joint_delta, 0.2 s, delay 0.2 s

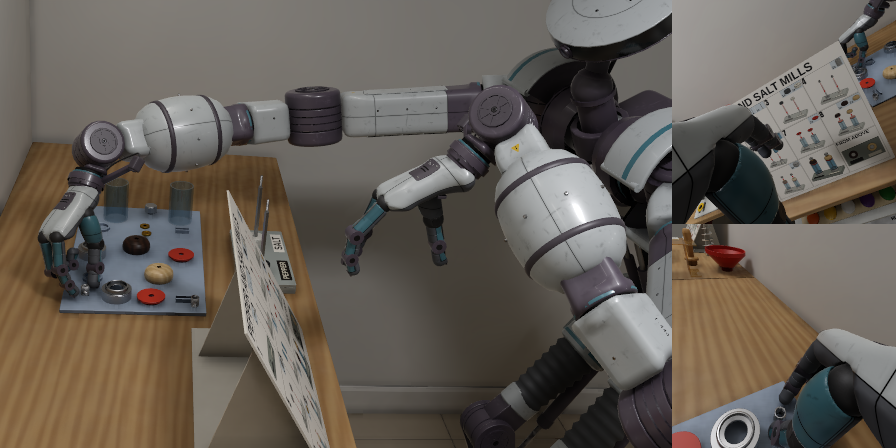R joints 107 23 -78 39 112 -59 -24, 991 -132 32, -22 30 -93, 81 58 0, 11, tips 21 36 153, 23 79 155, 9 54 92. L joints 89 55 -36 140 62 -108 62, 563 211 251, 0 0 -100, -100 0 0, 119, tips 22 14 152, 30 -130 154, 6 -130 154. Torso joints 412. Base. Camera 1065 1231 809, -33 -85 -42, -94 30 13

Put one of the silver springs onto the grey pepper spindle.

R498499501497499501497497t500504500i500498500m500500501 B500500500
